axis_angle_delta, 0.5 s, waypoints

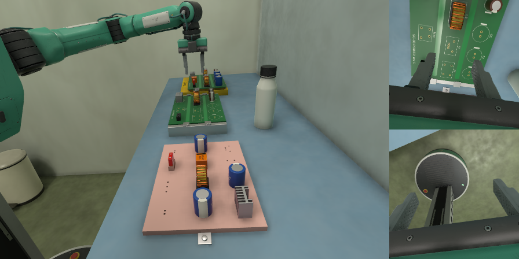R 381 -197 284, 0 0 -100, 0 -100 0, 110. L 559 539 194, 1 0 -100, 99 17 1, 53. Base. Camera 730 -315 380, -19 86 -47, 98 18 -7

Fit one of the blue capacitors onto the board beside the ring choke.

right position: 0.0 0.0 0.0
left position: 2.4 -11.1 -0.5; rotation: -0.39 0.90 -0.18 0.1
base: 0.0 0.0 0.0
